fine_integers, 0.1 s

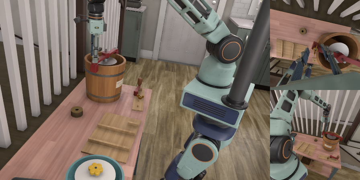R 585 109 277, 0 0 -100, 76 -65 0, 51. Base. Camera -119 916 685, 43 -77 -47, -84 -54 11
58470,10935,27721,-28500,-13166,-51,5108,0,0,0

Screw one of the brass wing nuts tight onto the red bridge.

58471,10935,27721,-24028,-20194,-40,5106,-13,-9,-3
